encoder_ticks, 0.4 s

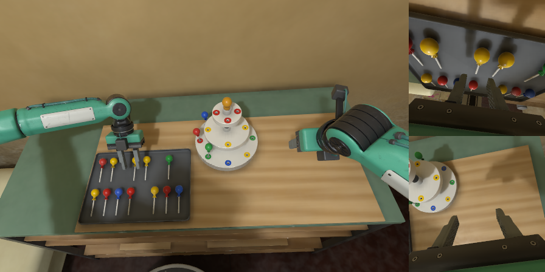R joints 121 57 -119 113 89 -60 36, 612 -277 243, 41 14 -90, 33 -94 0, 70. L joints 82 49 -98 97 114 -90 64, 491 241 59, -52 -20 -83, 34 -94 1, 38. Torso joints 607. Base. Camera 246 -153 763, 51 22 -83, 31 -95 -7
3425,2701,697,3333,3060,1362,2457,70,2978,2606,931,3146,3346,1028,2779,38,607,0,0,2048

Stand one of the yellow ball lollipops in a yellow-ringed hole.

3425,2700,698,3333,3060,1362,2457,70,2975,2601,929,3141,3343,1027,2779,38,607,0,0,2048
